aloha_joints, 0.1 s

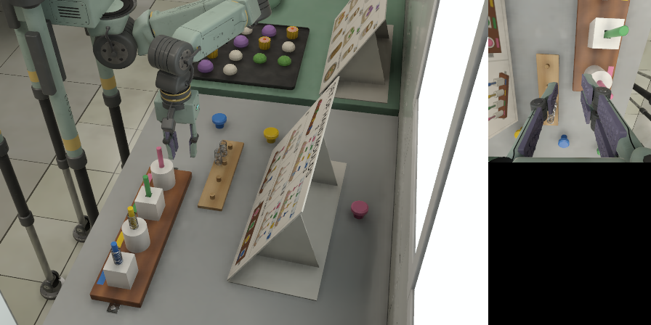R joints -14 107 71 118 66 98 -21, 485 -299 160, 0 -1 -100, -100 -4 0, 34. Torso joints 605. Base. Camera 857 -1255 1081, -17 70 -69, 98 21 -2
[-0.241, 1.864, 1.234, 2.051, 1.158, 1.713, -0.360, 0.28, 0.605, 0.000, 0.000, 0.000]

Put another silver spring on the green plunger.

[-0.387, 1.813, 1.226, 2.138, 1.180, 1.720, -0.293, 0.28, 0.605, 0.000, 0.000, 0.000]
